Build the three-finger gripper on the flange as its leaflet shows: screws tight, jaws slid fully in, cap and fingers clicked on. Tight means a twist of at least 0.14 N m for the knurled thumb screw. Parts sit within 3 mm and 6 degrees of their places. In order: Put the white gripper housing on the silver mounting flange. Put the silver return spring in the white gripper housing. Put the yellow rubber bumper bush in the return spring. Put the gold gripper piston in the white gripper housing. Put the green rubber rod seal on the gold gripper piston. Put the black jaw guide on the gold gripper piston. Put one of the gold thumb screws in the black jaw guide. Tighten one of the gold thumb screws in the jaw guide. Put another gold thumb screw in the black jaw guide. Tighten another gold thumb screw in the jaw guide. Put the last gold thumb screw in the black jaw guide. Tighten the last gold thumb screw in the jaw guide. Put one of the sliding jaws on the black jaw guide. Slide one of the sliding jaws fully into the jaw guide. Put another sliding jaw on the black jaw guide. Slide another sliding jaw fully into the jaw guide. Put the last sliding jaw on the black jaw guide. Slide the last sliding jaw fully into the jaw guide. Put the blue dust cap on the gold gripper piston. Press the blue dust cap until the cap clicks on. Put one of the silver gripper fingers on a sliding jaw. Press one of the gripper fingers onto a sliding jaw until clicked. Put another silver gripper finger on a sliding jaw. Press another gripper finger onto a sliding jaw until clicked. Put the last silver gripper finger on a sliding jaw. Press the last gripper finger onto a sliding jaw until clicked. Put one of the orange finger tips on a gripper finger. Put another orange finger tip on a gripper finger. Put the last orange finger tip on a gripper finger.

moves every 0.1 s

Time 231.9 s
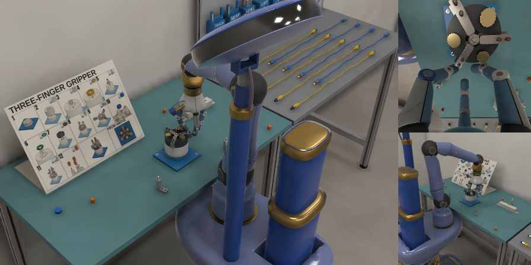C537 R499768608500600501473499596028t500478647i520511647m481511646e536684539

R503498501
R501498501
Rt500501499
hold
hold
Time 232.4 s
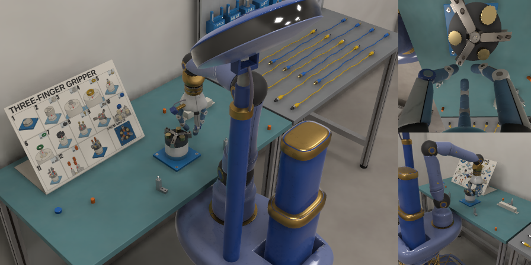C537 R499768608500600501473499596028t500478646i520511647m481511646e536684539

R500487500
R499475499t500497500i502502500m497502500
R490477492500502500500t500496500i503502500m496502500
R479485484500503500500
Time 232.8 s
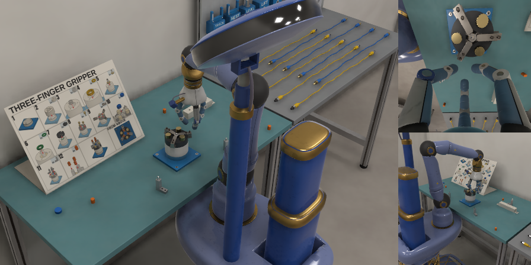C537 R497760607500600501474499597032t500476646i521512647m479512646e537684536

R466493475500504500500e497501494
R456498468500506500500
R451501465500507500500
R451504464499506501500
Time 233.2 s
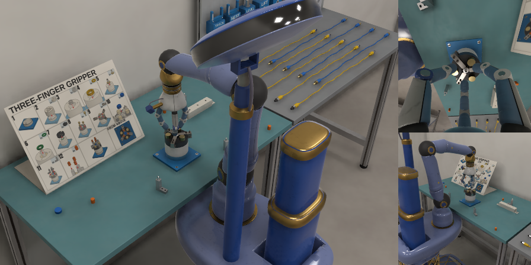C537 R480759594501600502482498598036t500474646i522513647m478513646e535684535

R450506464499506501500
R450507464499506501500
R450508464499506501500
R451508464499506501500
